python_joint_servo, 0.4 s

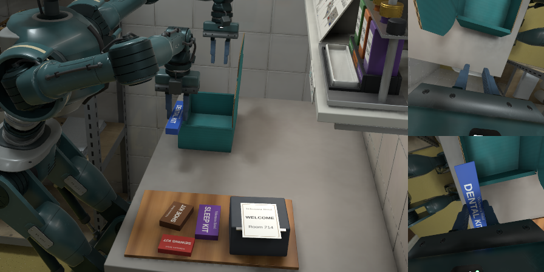R joints 113 20 -102 111 110 -80 -4, 359 -27 922, 0 -1 -100, 100 2 -1, 32. L joints 120 70 -111 101 110 -90 -60, 430 350 946, 0 -18 -98, -100 -1 0, 30. Torso joints 290. Base. Camera 586 -1295 1555, -11 87 -48, 99 13 2
right.servo_j([1.977, 0.358, -1.776, 1.942, 1.913, -1.397, -0.074])
right.gripper.move(0.032)
left.servo_j([2.094, 1.226, -1.944, 1.755, 1.920, -1.572, -1.046])
left.gripper.move(0.030)
torso.move(0.290)
base.move(0.000, 0.000, 0.000)

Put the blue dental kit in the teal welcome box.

right.servo_j([1.924, 0.045, -1.757, 1.598, 1.925, -1.406, -0.088])
right.gripper.move(0.030)
left.servo_j([2.092, 1.227, -1.945, 1.755, 1.920, -1.569, -1.047])
torso.move(0.291)
